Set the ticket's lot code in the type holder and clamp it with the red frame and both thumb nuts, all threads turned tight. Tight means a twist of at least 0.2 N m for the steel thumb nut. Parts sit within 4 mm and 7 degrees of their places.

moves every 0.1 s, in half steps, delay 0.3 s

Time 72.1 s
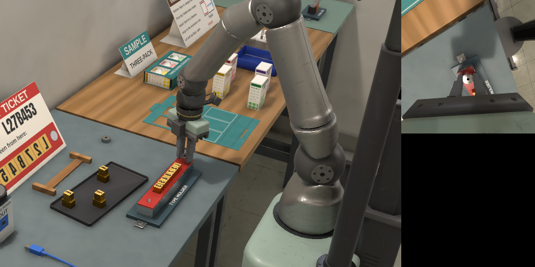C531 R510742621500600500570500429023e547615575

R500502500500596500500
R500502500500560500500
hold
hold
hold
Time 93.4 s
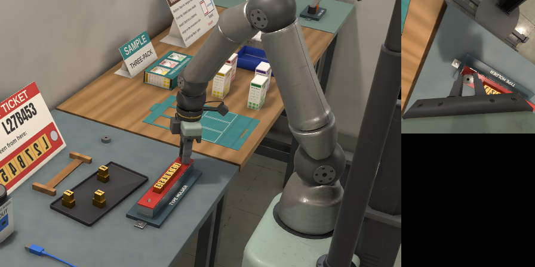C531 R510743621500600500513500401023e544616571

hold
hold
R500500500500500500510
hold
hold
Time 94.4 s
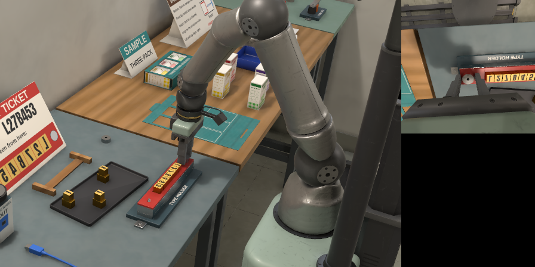C531 R510743621500600500467500406033e541618567

R500500500500390498500
R500500500500390500500
R500500500500390500500
R500498500500390500500
R500500500500390500500
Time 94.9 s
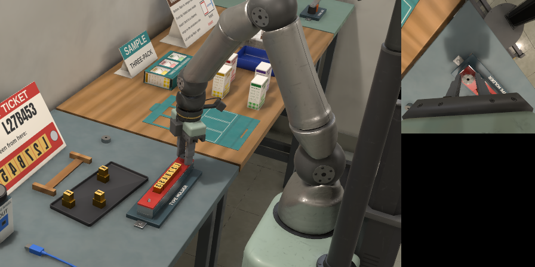C531 R510743621500600500557500418033e546616574

R500500500500390500500
R500500500500392500500
R500500500500392500500
R500500500500390500500
R500500500500390500500
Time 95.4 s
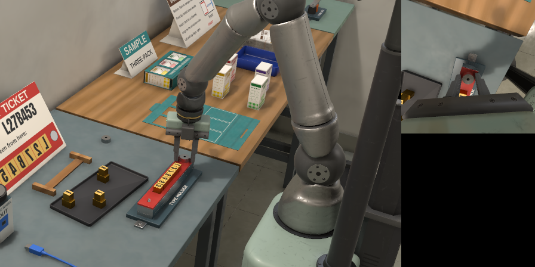C531 R510743621500600500600500509033e550614580

R500500500500390498500
R500500500500390498500
R500500500500390500500
R500500500500392500500
R500500500500392500500
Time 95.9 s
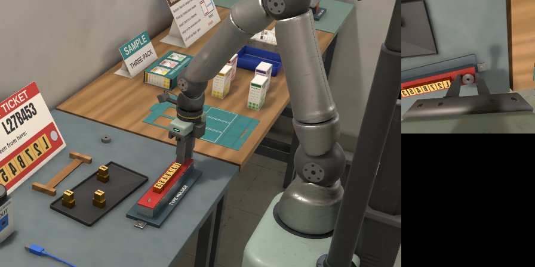C531 R510743621500600500542500591033e554614584

R500500500500390500500
R500500500500390500500
R500500500500390500500
R500500500500390500500
R500500500500390500500
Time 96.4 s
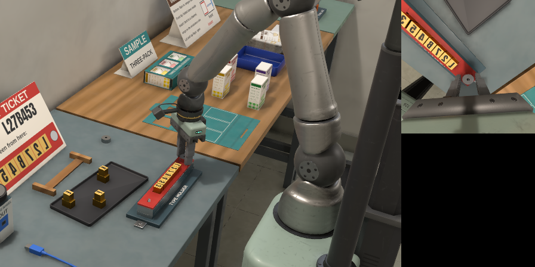C531 R510743621500600500443500582033e557613589

R500500500500390500500
R500500500500392500500
R500500500500416500500
R500500500500460500500
R500500500500490500500
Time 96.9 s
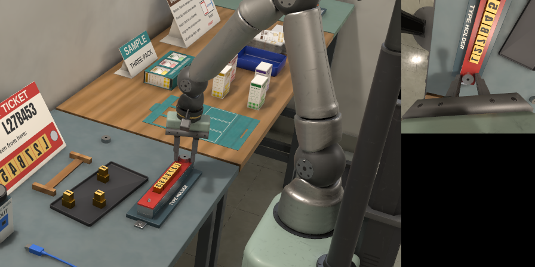C531 R510743621500600500400500492033e560614593

hold
R500500500500500500467
hold
hold
hold
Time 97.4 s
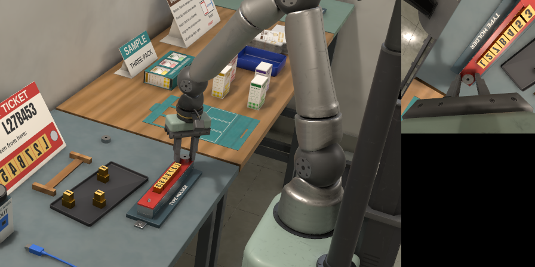C531 R510743621500600500407500464033e561614595

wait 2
R500500500500544500500
R500500500500588500500
R500500500500604500500
R500500500500604500500
R500500500500604500500
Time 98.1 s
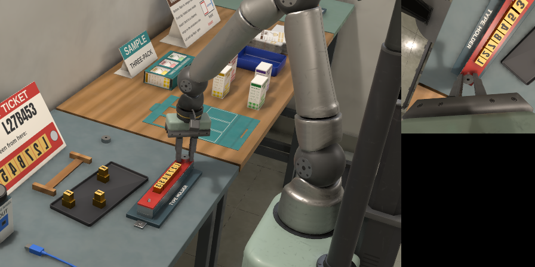C531 R510743621500600500401500486023e561614594

R500500500500604500500
R500500500500604500500
R500500500500604500500
R500500500500604500500
R500500500500602500500
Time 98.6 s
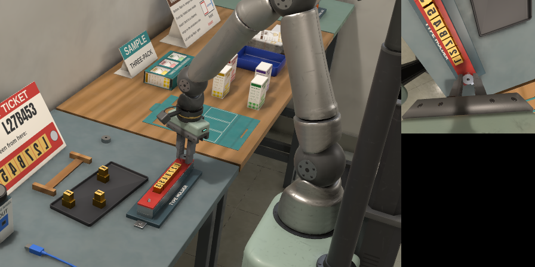C531 R510743621500600500434500575023e558614590

R500500500500602500500
R500500500500604500500e486502479
R500500500500604500500
R500500500500604500500
R500500500500604500500
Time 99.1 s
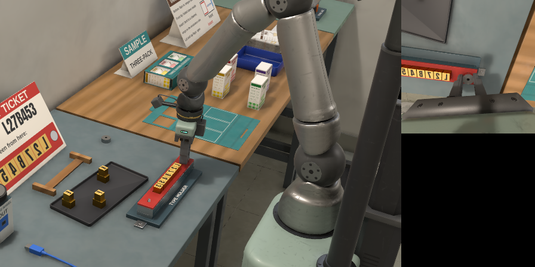C531 R510743621500600500526500597023e555614587

R500500500500604500500
R500500500500602500500
R500500500500604500500
R500500500500604500500
R500500500500604500500
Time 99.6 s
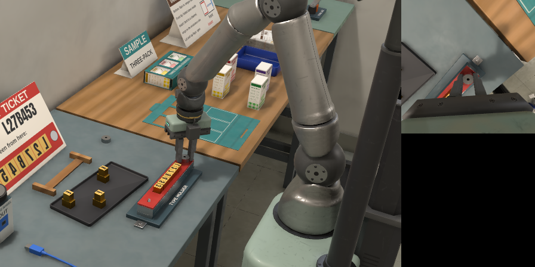C531 R510743621500600500595500531023e552614582

R500500500500604500500
R500500500500602500500
R500500500500604500500
R500500500500600500500
R500500500500584500500
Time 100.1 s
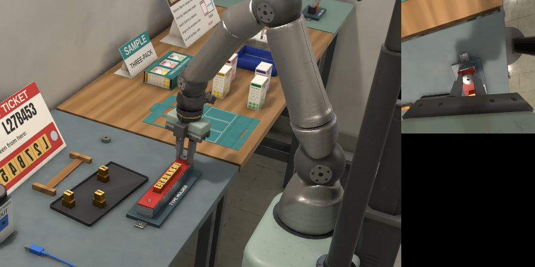C531 R510743621500600500584500446023e548615577

R500500500500566500500
R500500500500546500500
R500500500500482500500
hold
hold
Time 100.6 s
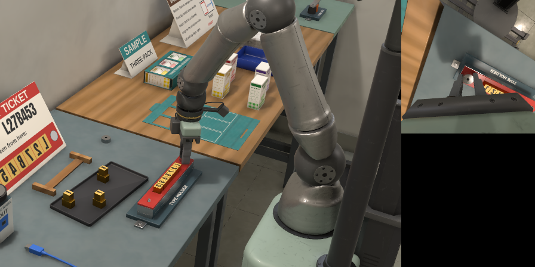C531 R510743621500600500515500401024e544616572

hold
hold
R500500500500512500500
R500500500500530500500
R500500500500540500500
R502500500500540500500
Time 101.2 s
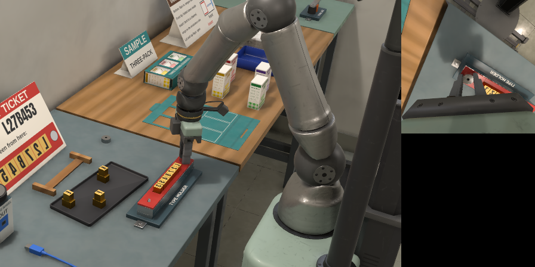C531 R510743621500600500525500403023e545616573

R500500500500528500500
hold
hold
R500500500500502500516
hold
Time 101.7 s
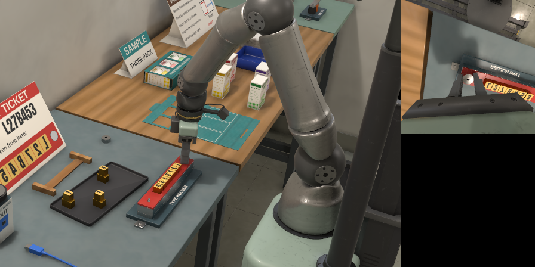C531 R511743621500600500498500400025e543617571

hold
hold
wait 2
R500478500
R495458503500494500500
R472456517500460500500
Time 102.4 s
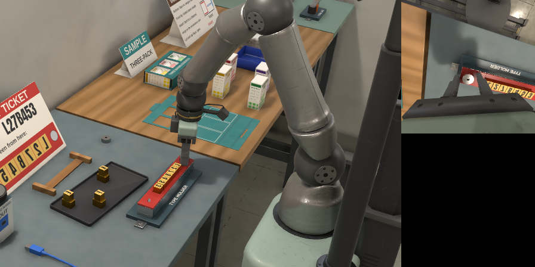C531 R511743621500600500497500400041e543617571

R447468533500424500500
R435484541500408500500
R433494542500402500500
R431500542500400500500
R431500542500400500500
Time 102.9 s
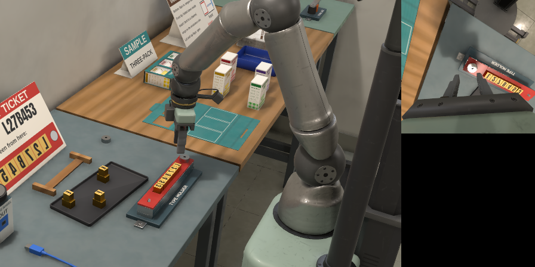C531 R504735625500600500526500404041e546615572

R431500542500400500500
R431502544500400502500
R433500544500400502500
R433500542500400500500
R431500542502398500500
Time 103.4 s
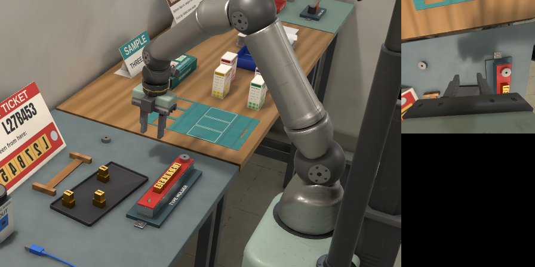C531 R487734635501600500590499456041e535622583

R431502542500400502500
R431504542500400502500
R433512542500404500500
R447538533500422500500
R463562522500446502500
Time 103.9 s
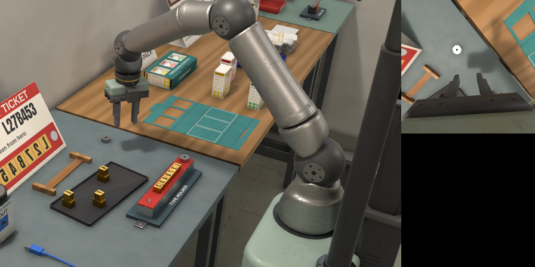C531 R468734647500600500587499549041e527632597

R482556511502472502500
R495536503
R500518500
R500510500500500500500
hold
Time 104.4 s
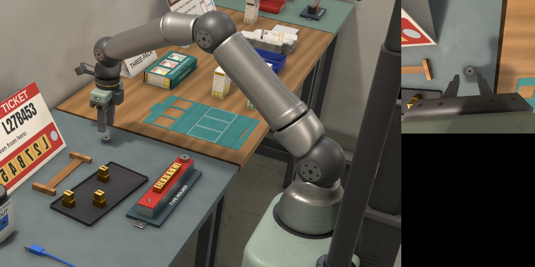C531 R454743656500600500535500594041e520646608

hold
hold
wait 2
R500510502
R500520502
R500526502
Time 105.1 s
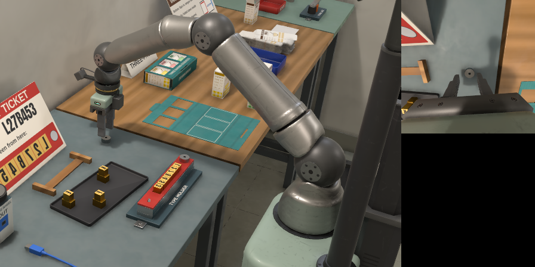C531 R454747656500600500533500594041e519647608

R502526500
R502524500
R500518500
hold
R500502500
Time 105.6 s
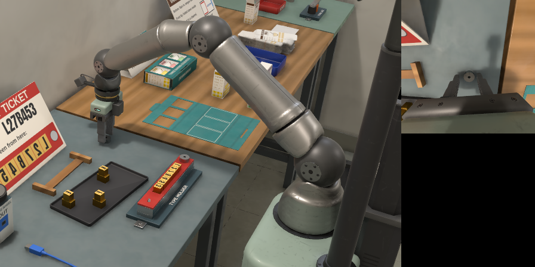C531 R454753656500600500533500594041e518649609

R500500500500500500460
hold
hold
hold
hold
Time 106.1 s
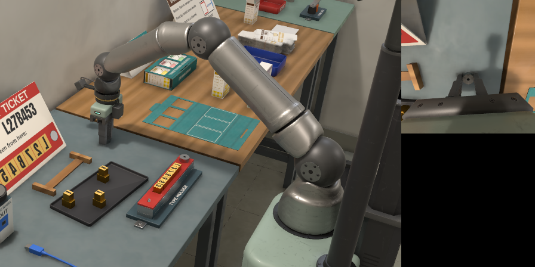C531 R454755656500600500533500594026e517650610

hold
R500480500
R500454500
R501426496500496500500
R507412487500486500500
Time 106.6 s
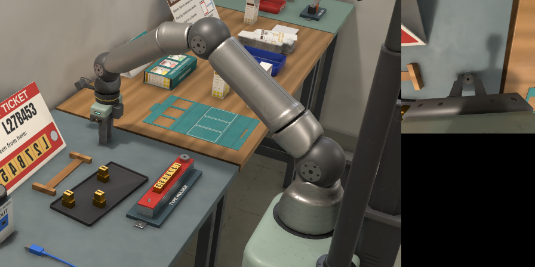C531 R454755656500600500533500594023e517650610

R518428457500458500500
R533456425500428500500
R540482408500412498500
R543494404500406498500
R543500402498406500500
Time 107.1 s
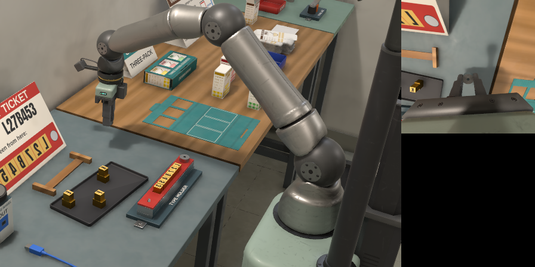C531 R456737652499600500518500598023e524640605

R543500402498406500500
R541500404500406498500
R541500402500406498500
R543498402498406500500
R543500404498406500500
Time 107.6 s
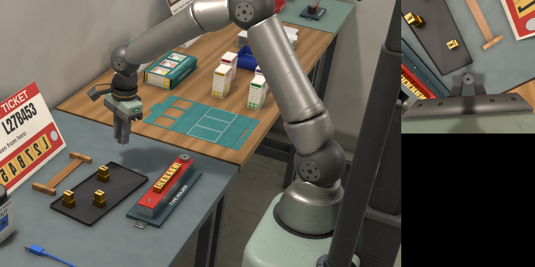C531 R468734626499600500436499577023e538625597

R541500404500406500500
R541500402500406500500
R543500402500406500500
R543502404498406498500e524484470
R537508413498414498500
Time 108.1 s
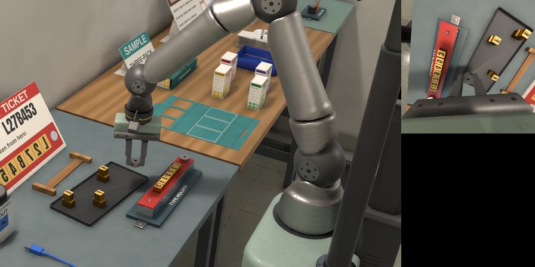C531 R480735596499600501401500488023e548617590

R530516426500428500500
R518522457500458500500
R507522485498484500500
R500518498
R500508500
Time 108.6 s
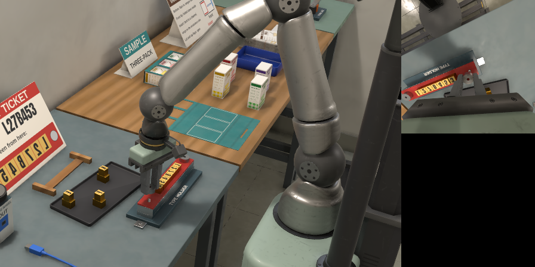C531 R490736574500600501435500424023e554614584

hold
hold
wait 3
R498502502
R497504504
R498504502
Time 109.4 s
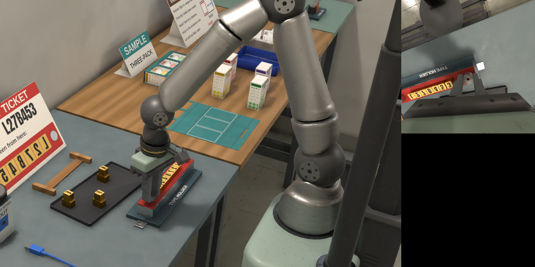C531 R491740572500600500440500420023e551615584

R498504502
R498506502
R500506500
hold
hold
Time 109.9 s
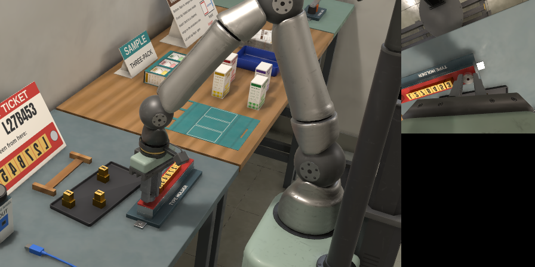C531 R490741573500600500440500420023e550615585

R500500500500544500500
R500500500500586500500
R502500500500600500500
R502500500500602500500
R502500500500602500500
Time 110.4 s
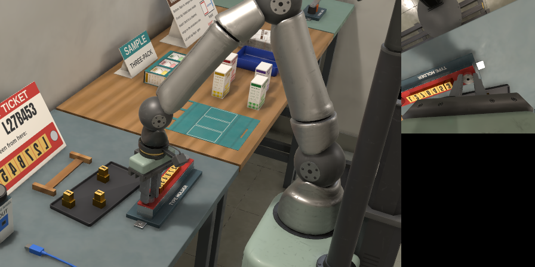C531 R490742573500600500430500429023e549616584

R502500500500602500500
R502500500500602500500
R502500500500602500500
R502500500500602500500
R502500500500602498500
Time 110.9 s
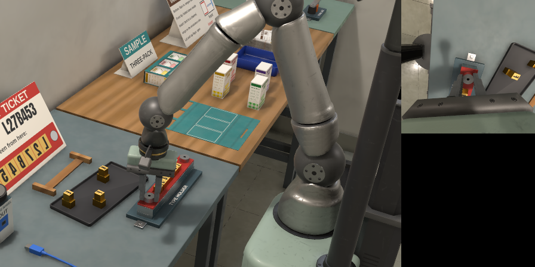C531 R490742573500600500401500517023e549615578

R502502500500602498500
R502502500500602500500
R502500500500602500500
R502500500500602500500
R502500500500602500500
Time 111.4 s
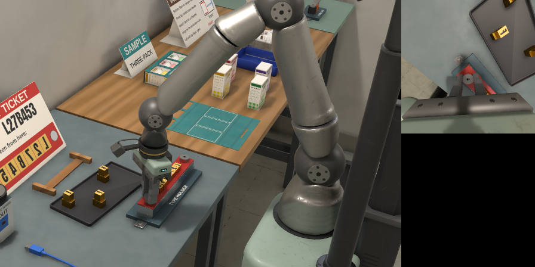C531 R490742573500600500458500591023e549614573

R502502500500602500500
R502502500500602500500
R502502498500602500500
R502502498500602500500
R502502498498602500500
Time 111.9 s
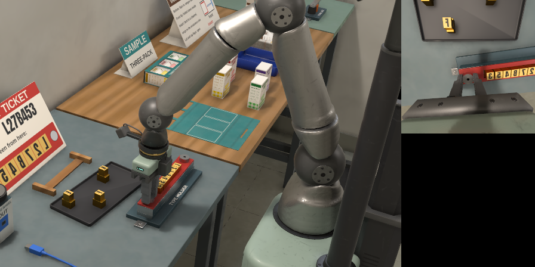C531 R490742573500600500552500586023e549614568

R502502498498602500500
R502502498500602500500
R502500498500602500500
R502500498500602500500
R502500498500602500500
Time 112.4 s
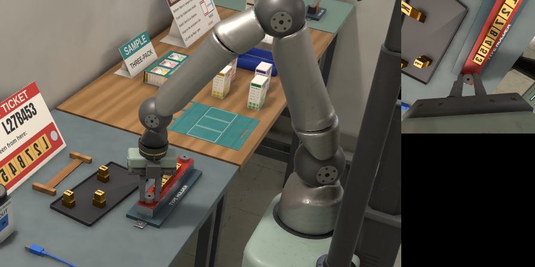C531 R490742573500600500600500506023e548615563

R500502500500602500500
R500502500500602500500
R500502500500596500500
R500500500500560500500
hold
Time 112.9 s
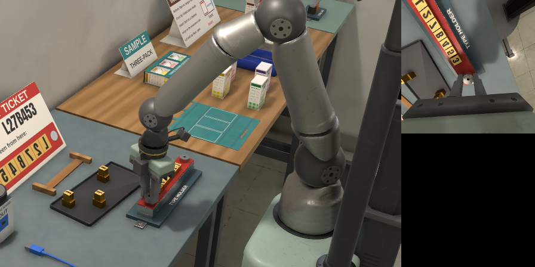C531 R490742573500600500561500421023e548615558

hold
hold
R500502500500500500510
hold
hold
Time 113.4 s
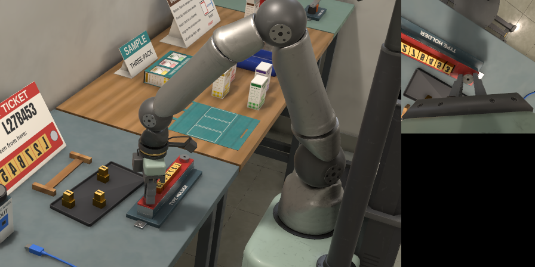C531 R490742573500600500519500402023e548616555

hold
R500500500500474500500
R500500500500430500500
R500498500500402500500
R500498500500392500500
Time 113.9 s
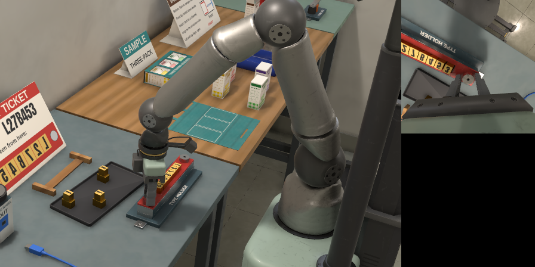C531 R490742573500600500522500402033e548616555

R500500500500390500500
R500500500500390500500
R500500500500390500500
R500500500500390500500
R500500500500390500500
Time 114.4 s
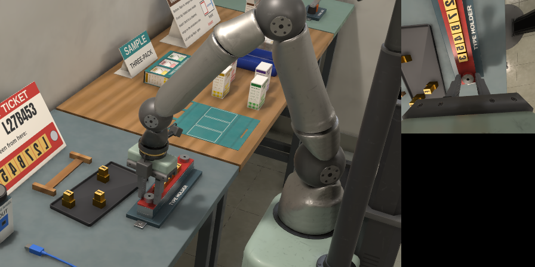C531 R490742573500600500592500460033e548615560

R500500500500390500500
R500500500500390500500
R500500500500390498500
R500500500500392498500
R500500500500392500500
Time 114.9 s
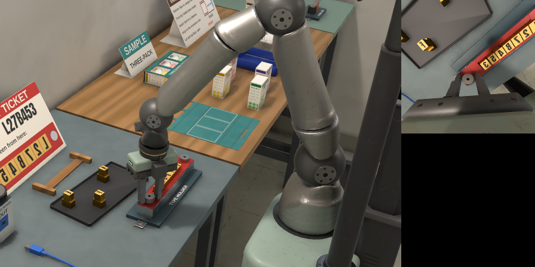C531 R490742573499600500586500551033e549614566

R500500500500390500500
R500500500500390500500
R500502500500390500500
R502500500500390500500
R500500500500390500500
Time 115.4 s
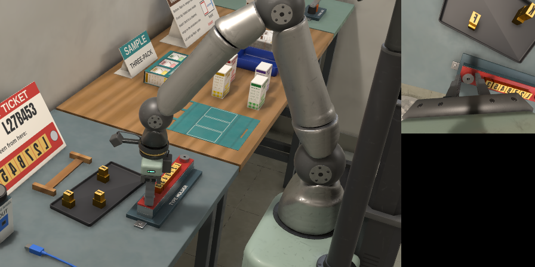C531 R490742573500600500488500599033e549614572

R500500500500390500500
R500500500500390500500
R500500500500392500500
R500500500500392500500e499502514
R500500500500390500500
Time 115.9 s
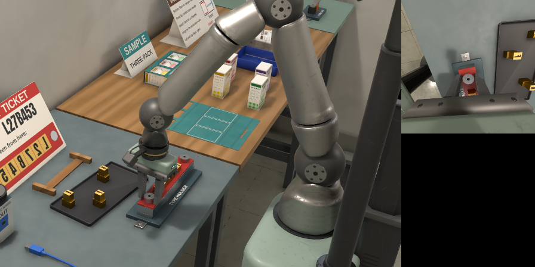C531 R490742573500600500408500540033e549615577

R500500500500390500500
R500500502500390500500
R500500500500416500500
R500500500500460500500
hold
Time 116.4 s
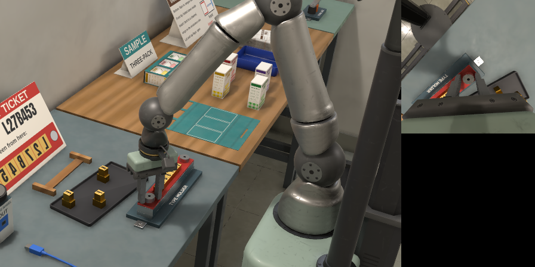C531 R490742573500600500419500441033e549615583

hold
R500500500500500500467
hold
hold
hold
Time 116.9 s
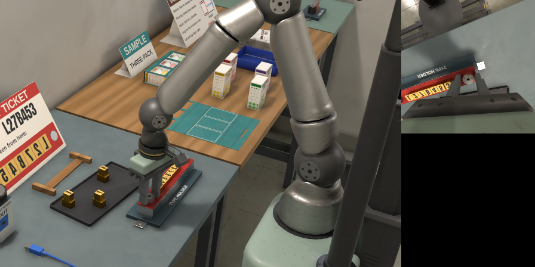C531 R490742573500600500439500421033e549616585

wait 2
R500500500500548500500
R500500500500594500500
R500500500500608500500
R500500500500610500500
R500500500500610500500
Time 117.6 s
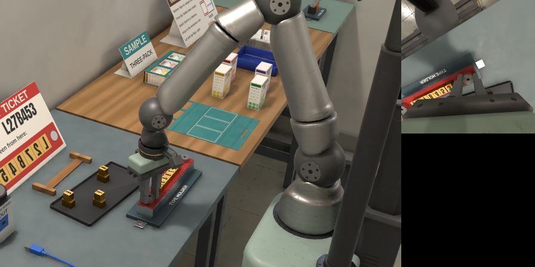C531 R490742573500600500429500430023e549616584

R500500500500608500500
R502500500500610500500
R502500500500610500500
R502500500500610500500
R502500500500610500500
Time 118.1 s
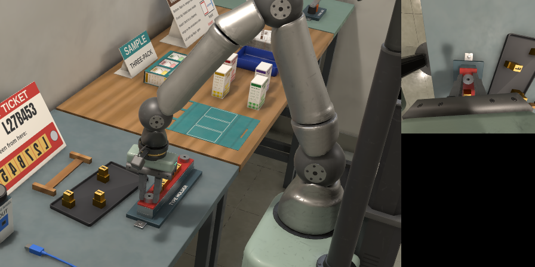C531 R490742573500600500407500536023e549615578

R502500500500610500500
R502500500500610500500
R502500500500610500500
R502500500500608500500
R502500500500608500500
